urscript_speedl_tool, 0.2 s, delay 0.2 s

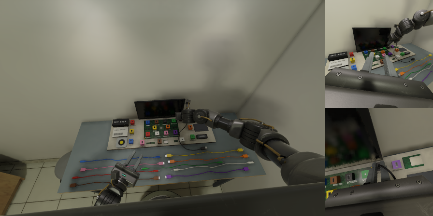R 134 756 527, -5 81 59, 100 0 8, 11. L -120 636 212, 39 16 91, 90 14 -41, 29. Base. Head -5 52. Camera 827, 0 79 62, 100 0 0

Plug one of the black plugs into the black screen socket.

speedl(in_tool([-0.002, -0.001, 0.002, 0.00, -0.01, 0.00]), a=5) # right
rq_move(255) # right
speedl(in_tool([0.000, 0.000, 0.000, 0.00, 0.00, 0.00]), a=5) # left
rq_move(188) # left
set_base([0.000, 0.000, 0.00])
set_head([0.00, 0.00])
